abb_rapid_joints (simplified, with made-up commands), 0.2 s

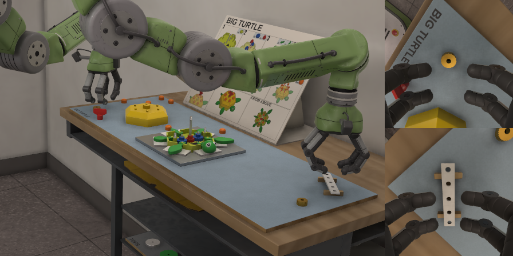R joints 16 23 33 43 138 122 -22, 593 -344 47, 0 0 -100, -81 59 0, 27, tips 18 -22 130, 18 22 131, -18 21 130, -18 -21 131. L joints 26 -17 49 76 128 138 -40, 419 356 36, 1 0 -100, 79 61 0, 39, tips 18 28 131, 18 -27 131, -18 -27 131, -18 27 130. Torso joints 725. Base. Camera -344 -1142 522, 55 77 -31, 82 -57 5
T_ROB_R: MoveAbsJ [16.0,23.0,32.6,42.9,137.9,122.0,-22.1], v10, fine, tool0;
T_ROB_R: g_MoveTo 27.2;
T_ROB_R: Set_thumb [18.5,-21.6,130.2];
T_ROB_R: Set_index [18.4,21.5,130.8];
T_ROB_R: Set_middle [-18.4,21.1,130.4];
T_ROB_R: Set_ring [-18.4,-21.5,130.6];
T_ROB_L: MoveAbsJ [25.5,-17.0,49.1,76.2,127.8,138.3,-40.5], v10, fine, tool0;
T_ROB_L: g_MoveTo 39.0;
T_ROB_L: Set_thumb [18.4,27.6,130.9];
T_ROB_L: Set_index [18.4,-27.4,130.7];
T_ROB_L: Set_middle [-18.4,-27.2,130.6];
T_ROB_L: Set_ring [-18.4,27.2,130.3];
Set_torso [724.6];
Set_base [0.0,0.0,0.0];

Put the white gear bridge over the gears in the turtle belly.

T_ROB_R: MoveAbsJ [15.9,23.4,31.2,42.8,138.9,120.2,-21.1], v50, fine, tool0;
T_ROB_R: Set_thumb [18.5,-22.3,130.5];
T_ROB_R: Set_index [18.4,21.6,130.7];
T_ROB_R: Set_middle [-18.4,20.7,130.3];
T_ROB_R: Set_ring [-18.4,-21.6,130.6];
T_ROB_L: g_MoveTo 39.2;
T_ROB_L: Set_thumb [18.4,28.2,130.8];
T_ROB_L: Set_index [18.4,-27.3,130.8];
T_ROB_L: Set_middle [-18.4,-26.8,129.8];
T_ROB_L: Set_ring [-18.4,27.5,130.4];
Set_base [0.1,-0.1,0.0];
